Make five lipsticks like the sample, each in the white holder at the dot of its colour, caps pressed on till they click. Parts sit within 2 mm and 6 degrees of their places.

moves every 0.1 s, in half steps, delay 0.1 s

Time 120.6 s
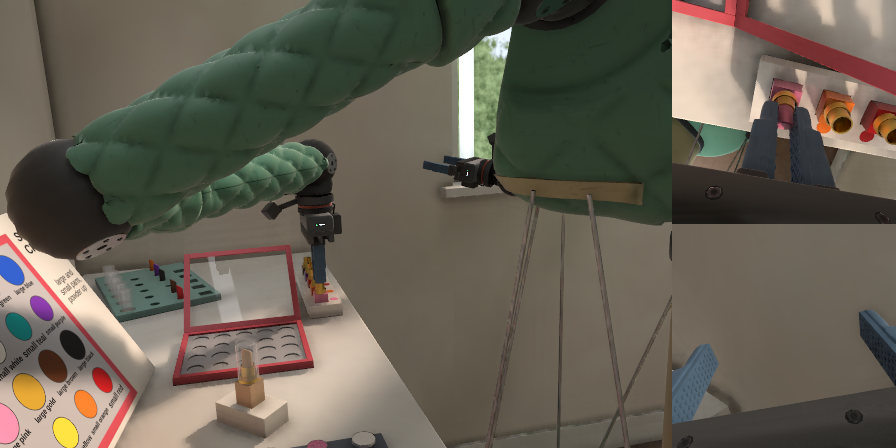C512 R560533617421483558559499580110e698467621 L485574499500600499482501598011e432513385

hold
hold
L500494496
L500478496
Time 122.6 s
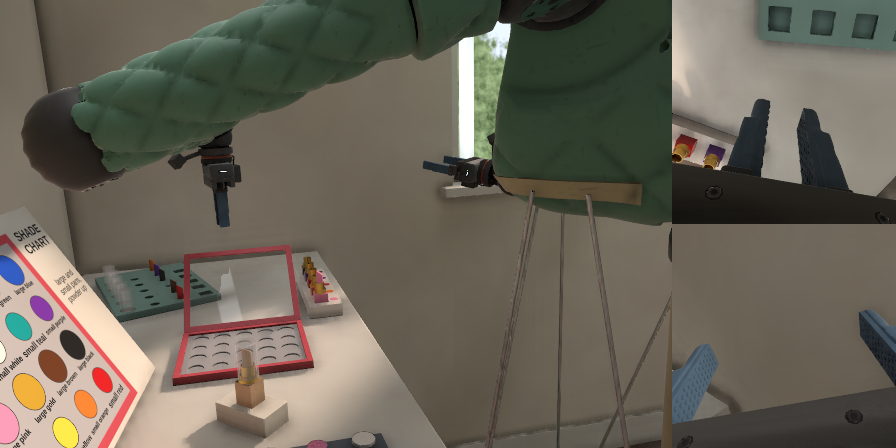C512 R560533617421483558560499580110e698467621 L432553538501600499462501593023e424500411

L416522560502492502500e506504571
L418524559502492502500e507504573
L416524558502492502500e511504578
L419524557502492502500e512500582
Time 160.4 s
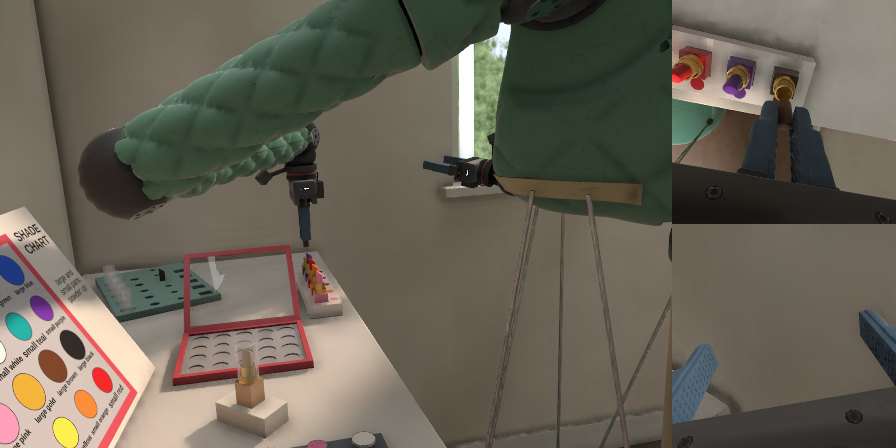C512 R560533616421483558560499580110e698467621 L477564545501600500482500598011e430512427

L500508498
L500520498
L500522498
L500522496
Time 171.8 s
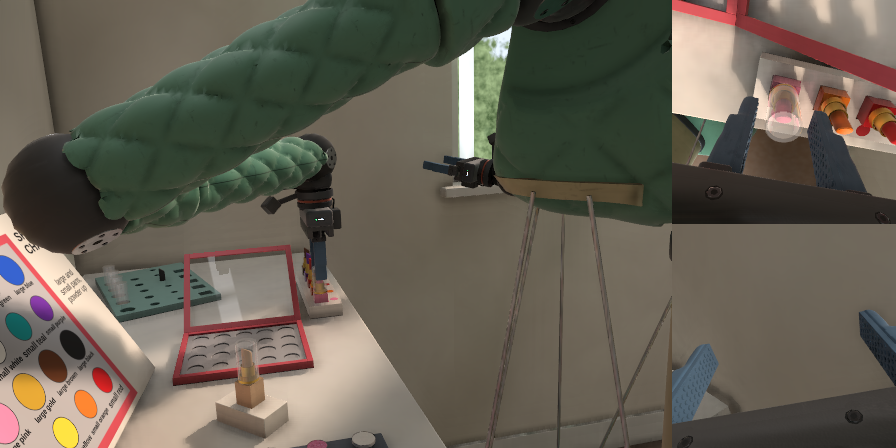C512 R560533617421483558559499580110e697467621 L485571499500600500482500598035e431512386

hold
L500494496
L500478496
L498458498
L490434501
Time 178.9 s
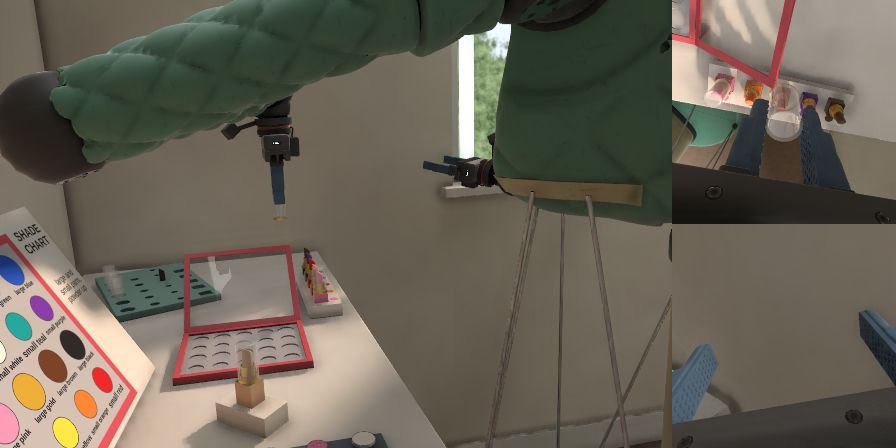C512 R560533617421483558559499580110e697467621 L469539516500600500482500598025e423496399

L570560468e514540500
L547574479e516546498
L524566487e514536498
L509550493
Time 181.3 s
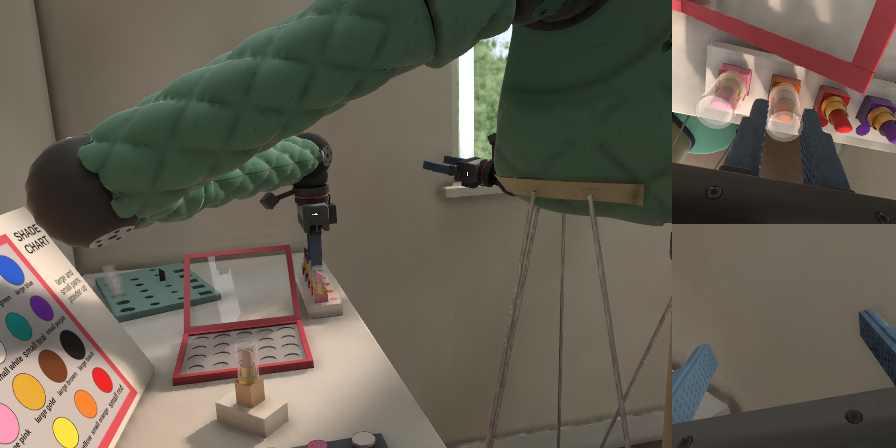C512 R560533617421483558559499580110e698467621 L483571511500600499482501598025e430513397

L500488496
hold
hold
hold
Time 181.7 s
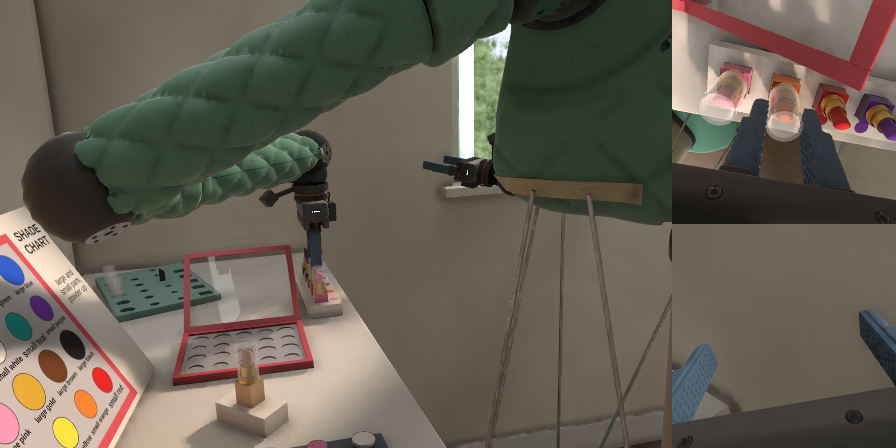C512 R560533617421483558559499580110e698467621 L483570511500600500482500598025e430512396

L500504498
L500508498
hold
L500500498500500500514
L500500498500500500510
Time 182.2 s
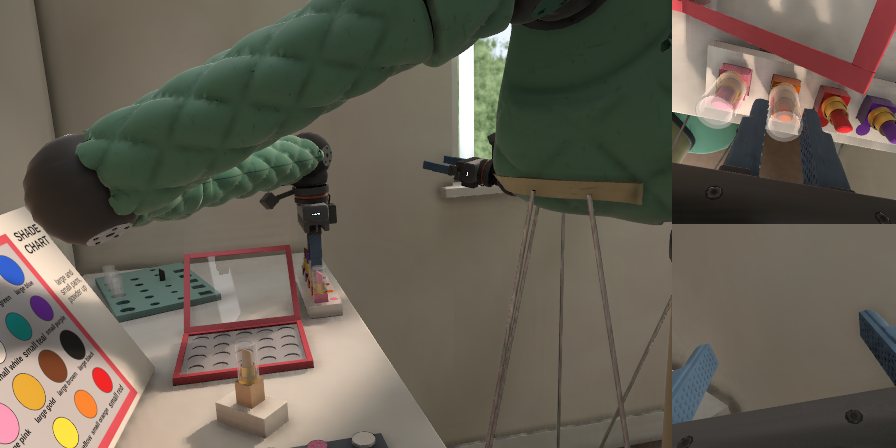C512 R560533617421483558559499580110e698467621 L483571511500600499482501598025e430512396

hold
hold
L500494498
L500476498
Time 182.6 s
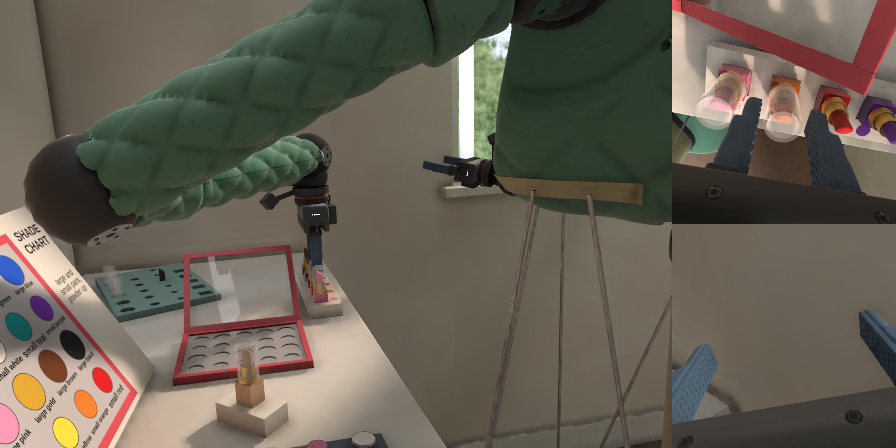C512 R560533617421483558560499580110e698467621 L483571511500600499482501598035e430513397

L500454498
L496426498
L486406500e479456510
L461406505e475444505
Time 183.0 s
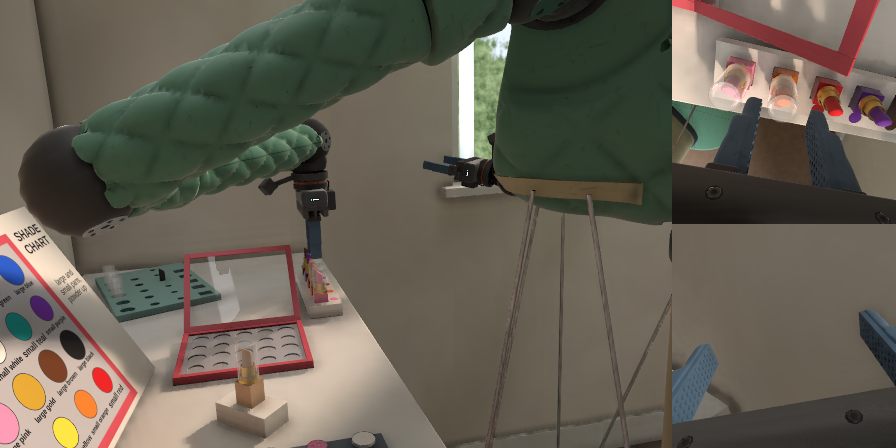C512 R560533617421483558559499580110e698467621 L482562511500600500482500598035e429509397

L436418510
L412448514
L398478514
L393498515
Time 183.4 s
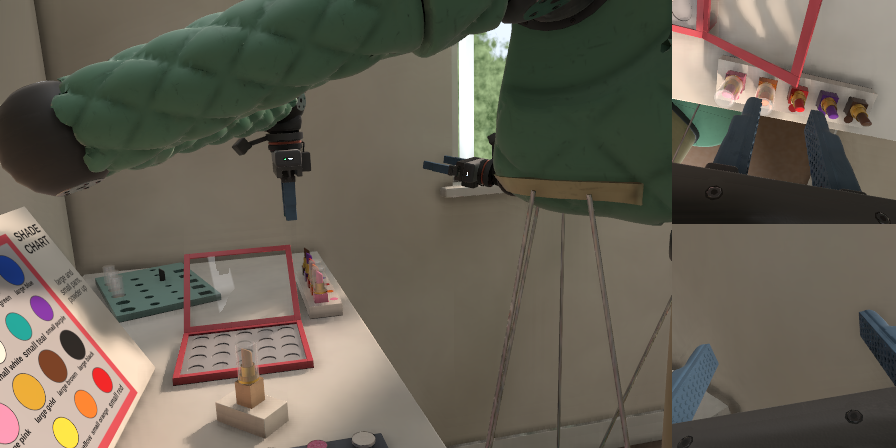C512 R560533617421483558559499580110e698467621 L469545513500600499482501598035e424498396

L393508517
L393516517e496490502
L393518517e495490505
L393520517e497494512
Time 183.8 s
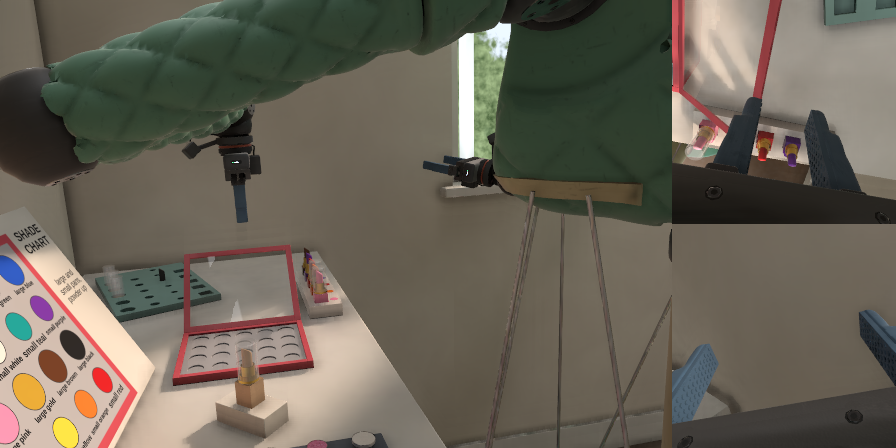C512 R560533617421483558560499580110e698467621 L445547518501600499482501598035e424495394

L391524517
L395526516502500502500
L395530516
L395532516
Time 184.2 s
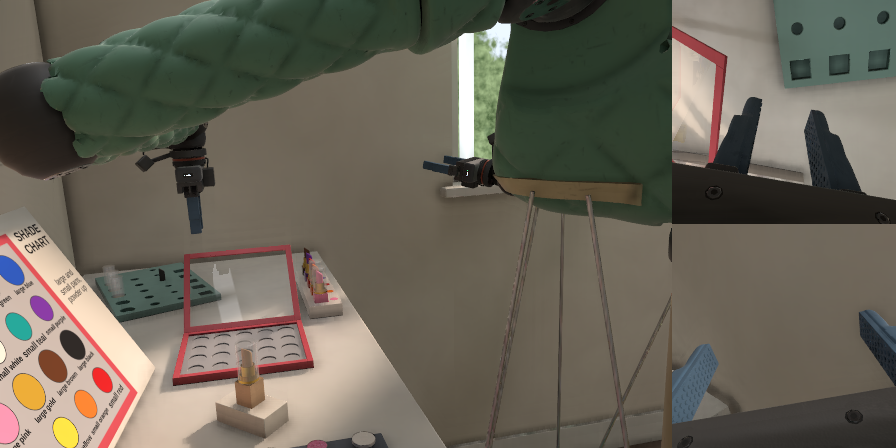C512 R560533617421483558560499580110e697467621 L421552522501600499482501598035e423494396

L399534516e497502540
L397536516
L401536518
L405538517
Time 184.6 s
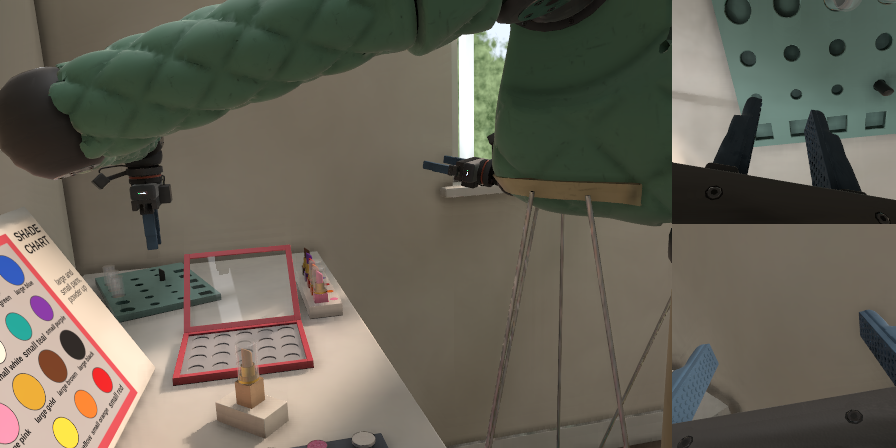C512 R560533617421483558560499580110e697467621 L398560526501600500482501598035e423495402

L410542515
L435540508
L461532505
L484516500
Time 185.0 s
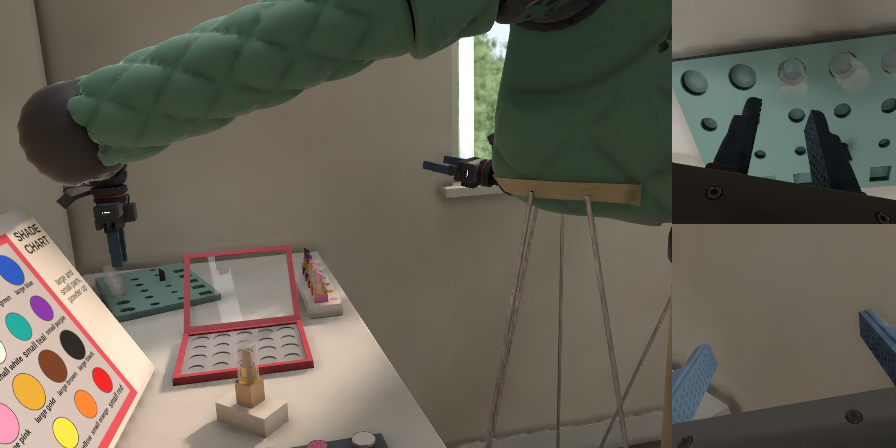C512 R560533617421483558560499580110e697466621 L379569529501600500482501598035e423498412

hold
L502498498
hold
hold
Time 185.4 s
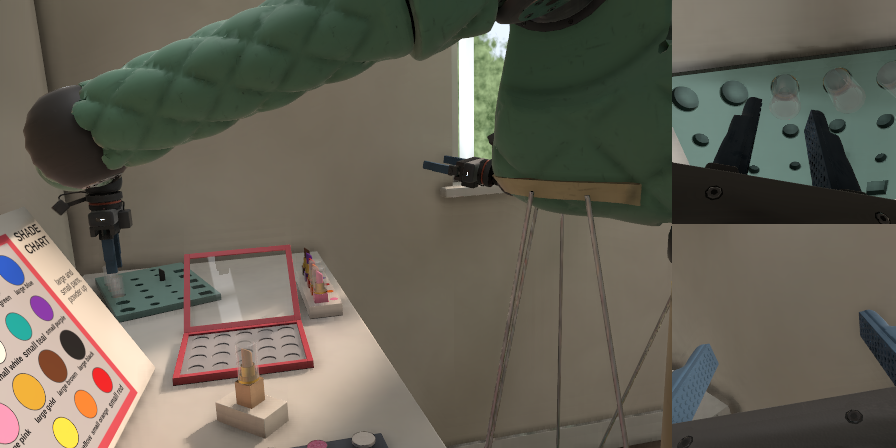C512 R560533616421483558559499580110e697466622 L377572530500600500482500598035e424499413

hold
L500516498e502504518
L500532498
L500532498
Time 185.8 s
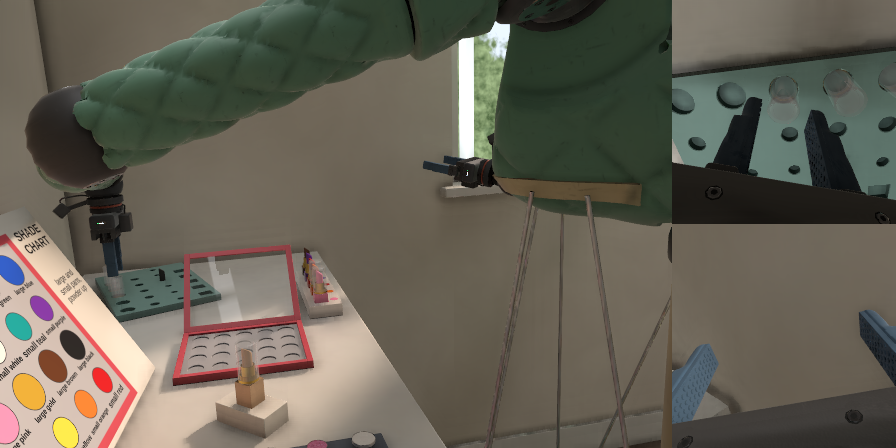C512 R560533617421483558560499580110e697466621 L377575530500600500483500598035e424499413

L500524496
L500512496
hold
hold
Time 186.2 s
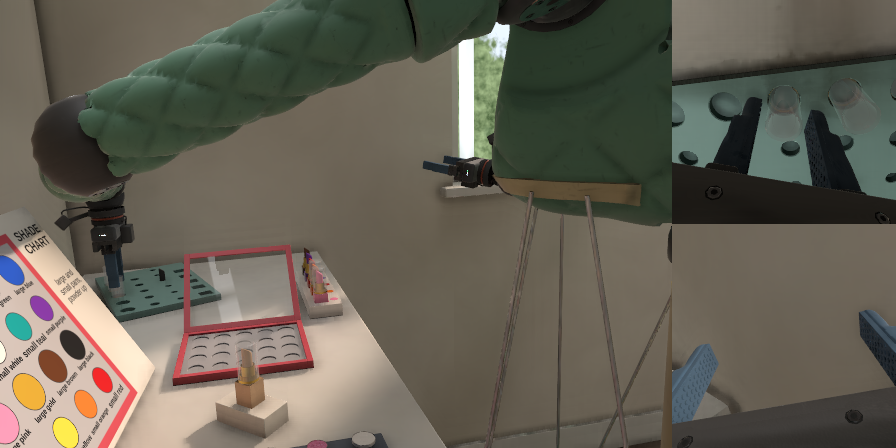C512 R560533617421483558559499580110e697466622 L377580530500600500482500598035e425501414

L500496498500500500482
hold
hold
hold
hold
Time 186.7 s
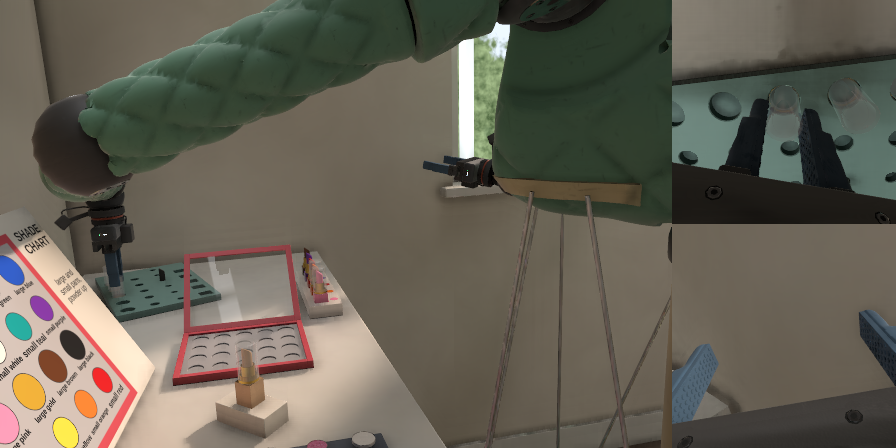C512 R560533617421483558559499580110e697466621 L377579530500600500482500598025e425501414

L502486496
L502470496500500500490
L500450498
L500438498
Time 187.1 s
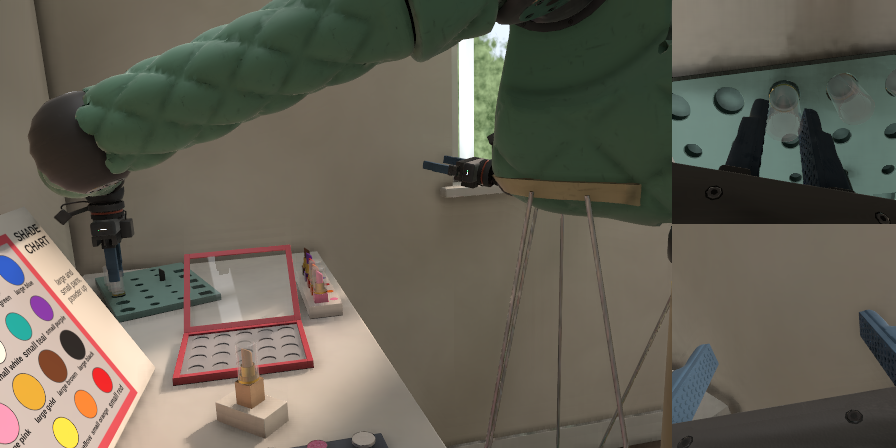C512 R560533617421483558559499580110e697466622 L377576530500600500483500598025e424500414

L500442498e493476507
L502458498
L500476498
hold
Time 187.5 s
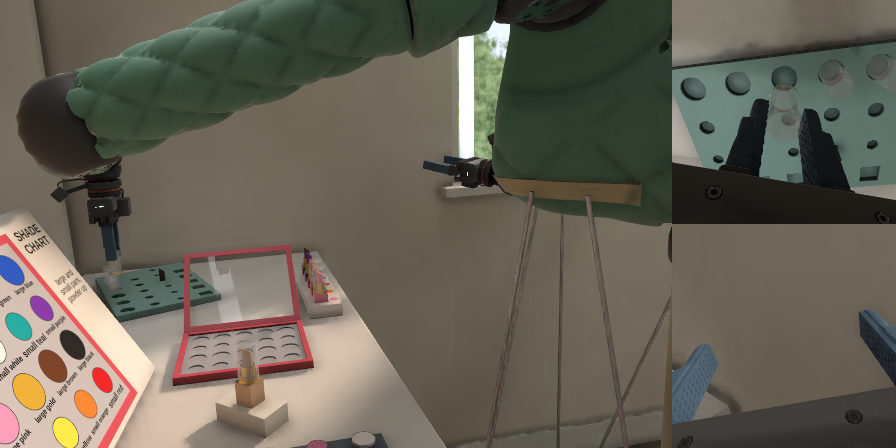C512 R560533616421483558559499580110e697466622 L377565530500600500482500598025e423495412

hold
hold
hold
L522490501
L546484506
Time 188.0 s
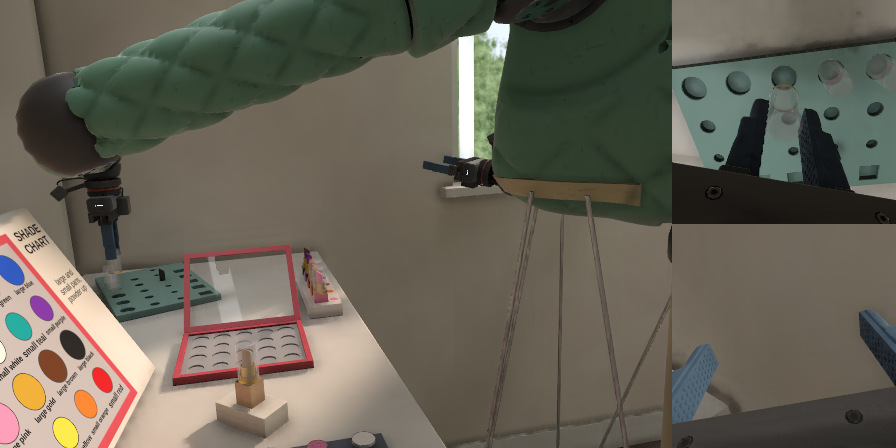C512 R560533617421483558560499580110e697466621 L377565530500600499482501598025e423495412

L569476510
L587470515
L597468516e501502506
L599468516e501500510
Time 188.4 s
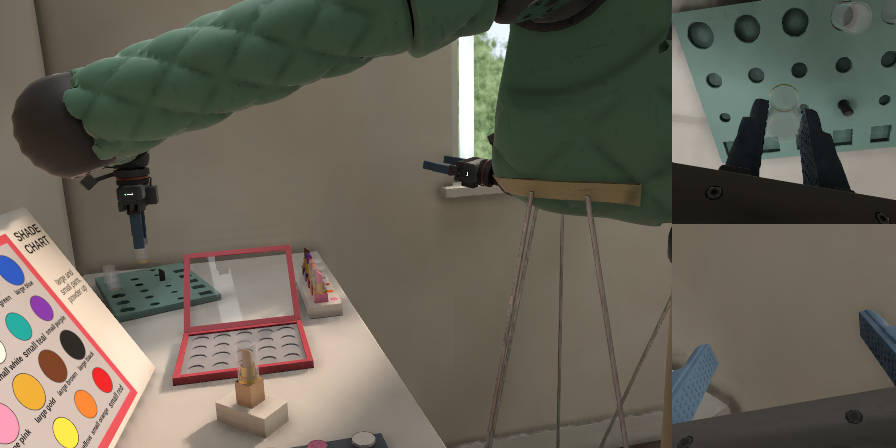C512 R560533617421483558559499580110e697466622 L393560533500600500482500598025e423495410

L599466516e500500514
L601468518e500500516
L595470515
L599468514
